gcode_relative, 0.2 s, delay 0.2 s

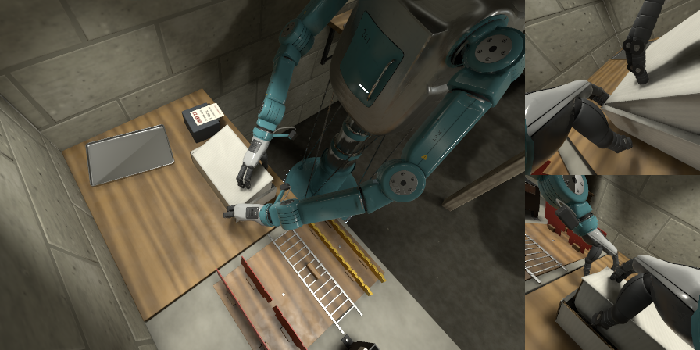R 496 129 114, 3 32 -95, 86 47 18, 77, tips 16 1 124, 21 89 125, 4 97 125. L 568 213 57, 4 -30 -95, -94 30 -14, 71, tips 15 -4 124, 21 -89 125, 4 -89 125. Base. Camera 665 520 899, -22 -44 -87, -94 33 6

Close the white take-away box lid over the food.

T1 G91 G1 X-2.1 Y-0.9 Z-0.4 A0.0 B0.0 C0.0 S92.4
T1 M100 (thumb) -0.2 -9.4 -1.2
T1 M100 (index) 0.0 6.1 0.2
T1 M100 (middle) 0.0 6.4 0.1
T2 G91 G1 X0.0 Y0.0 Z0.0 A0.0 B0.0 C0.0 S70.0
